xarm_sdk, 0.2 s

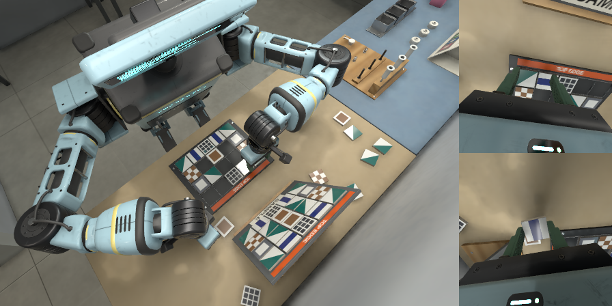R 527 -159 64, 1 0 -100, -97 -24 -1, 47. L 437 109 57, 1 0 -100, 8 -100 0, 62. Base. Camera 664 -106 774, -39 19 -90, 56 83 -7
right.set_servo_cartesian([527.2, -158.7, 64.0, -179.5, -0.4, -75.9])
right.set_gripper_position(363)
left.set_servo_cartesian([437.3, 109.0, 57.3, 179.9, -0.7, 4.7])
left.set_gripper_position(479)
base.move(0.0, 0.0, 0.0)

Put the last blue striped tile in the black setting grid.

right.set_servo_cartesian([486.4, -114.5, 63.1, -180.0, -0.3, -78.9])
right.set_gripper_position(302)
left.set_servo_cartesian([453.1, 169.1, 56.9, 180.1, -0.6, 4.4])
